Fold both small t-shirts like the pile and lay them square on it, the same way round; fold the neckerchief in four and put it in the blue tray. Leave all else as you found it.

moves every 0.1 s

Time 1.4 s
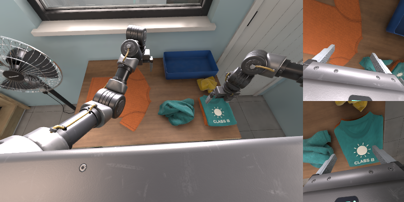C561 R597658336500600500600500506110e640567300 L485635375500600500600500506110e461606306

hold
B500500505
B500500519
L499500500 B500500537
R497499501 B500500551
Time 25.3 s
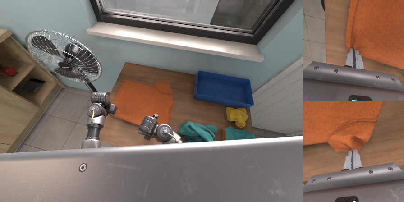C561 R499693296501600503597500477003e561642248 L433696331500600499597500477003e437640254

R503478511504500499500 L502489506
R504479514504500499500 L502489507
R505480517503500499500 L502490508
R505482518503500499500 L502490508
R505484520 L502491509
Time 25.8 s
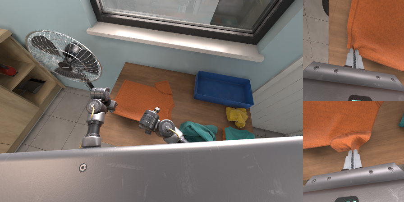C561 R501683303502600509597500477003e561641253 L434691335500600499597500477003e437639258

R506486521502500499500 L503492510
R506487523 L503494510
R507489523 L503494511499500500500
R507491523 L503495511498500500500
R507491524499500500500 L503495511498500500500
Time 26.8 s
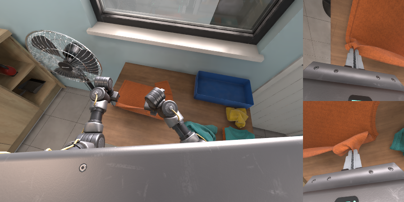C561 R507674327502600508597500477003e553639263 L437686346499600494597500476003e437635272

R505499517499500500500 L503499508498500500500
R504500512 L502500505
R502499507 L501500503
R501499503500500500500
L500500500499500501500
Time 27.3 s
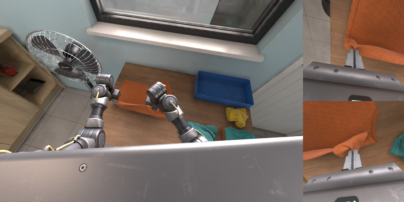C561 R509674332502600507597500477003e551637267 L438686349499600492597499477003e437633276

L500500500
L500500500500500500500
hold
hold
hold
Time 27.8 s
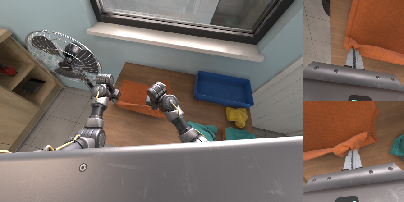C561 R509674332502600507597500477003e551637267 L438686349498600491597500477003e437633276

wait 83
R501501503 L500500501499500500500
R502502507 L501500503498500501500
R504503513499500500500 L502501506497500501500
R505504518 L502502509496500501500
R506506522 L502503510495500501500
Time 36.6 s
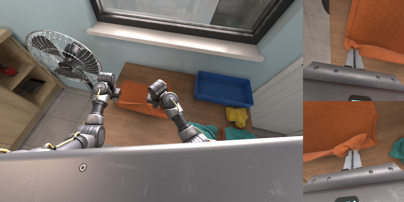C561 R510675337502600506597500477003e550636270 L438686351497599487597500477003e437631280

R506508522 L503503510494500502500
R506509521499500501500 L503504509494500502500
R506511519 L503505509494500502500
R505512518499500500500 L502505509495500501500
R505514517499500500500 L502506509495500501500
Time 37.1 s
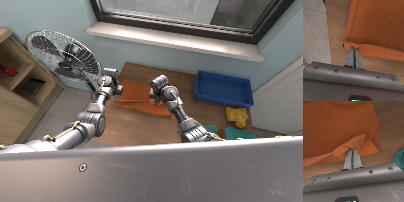C561 R513681347501600504597500477003e549634278 L440689355495597477597500477003e438623291

R506515517498500501500 L502507509495500501500
R505517516498500501500 L502508508495500501500
R505518514 L502508508496500501500
R504518512499500500500 L502508506496500501500
R503514509 L501506505497500501500
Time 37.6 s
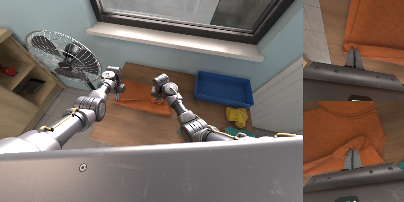C561 R515689355500600501597500477003e549630285 L441693359493595469597499477003e440612305

R502509505499500500500 L501503503498500501500
R502504502 L500501501
R501501500
hold
hold
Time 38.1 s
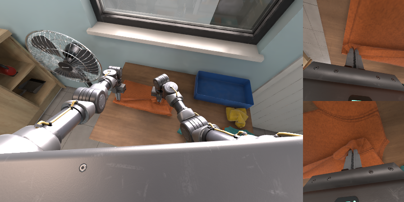C561 R516692356500600500597500477003e549629287 L441694360492594467597500477003e440606309

hold
R500498498 L499499499
R499496495500501500500 L499497497
R497493491 L498495493
R496492488 L497495489501501500500
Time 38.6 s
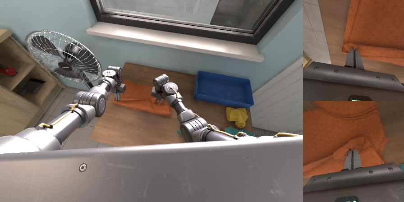C561 R515690355500600500597500476003e549630285 L441693359492594467597500477003e440611305

R496493487 L496496488
R496496485500500500500 L496497488
R496499486 L497499489500500500500
R497501486 L497501488501500500500
R497503486 L497503488
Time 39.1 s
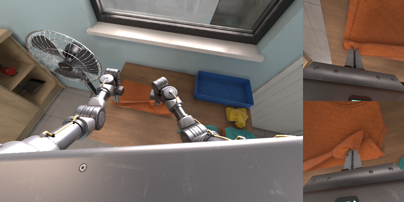C561 R513689348500600500597500476003e549633279 L439692353492595469597500476003e438621295

R496505485 L497503488
R496505488 L498503491
R498504493 L499503494501500500500
R499503496
L500501499
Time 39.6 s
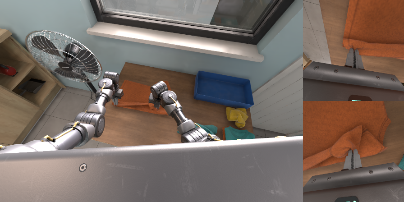C561 R512691343500600500597500476003e550635275 L438693349492595470597500476003e437625290

hold
hold
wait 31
Le497496505
hold
L499500500e496494508
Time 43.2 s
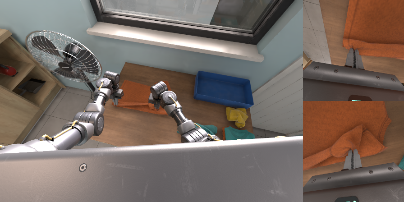C561 R512691343500600500597500476003e549635275 L438693349492595470597501476003e436624291

Le496494509
hold
R500498499 L500499499500500499500
R500496497501500500500 L499498498501500499500
R499493495 L499497497502500499500
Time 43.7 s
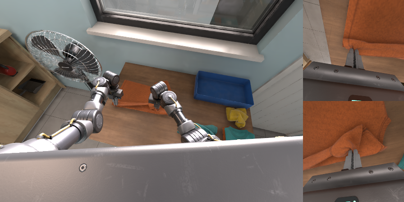C561 R511690342500600500597500476003e550635274 L438693349493595471597500476003e435623292

R498491493501500500500 L499496496503500499500
R497488491502500500500 L499495495504500499500
R497486489502500499500 L498495494504500499500
R497485487502500499500 L498494494504499499500
R496484487502500499500 L498493494505500499500
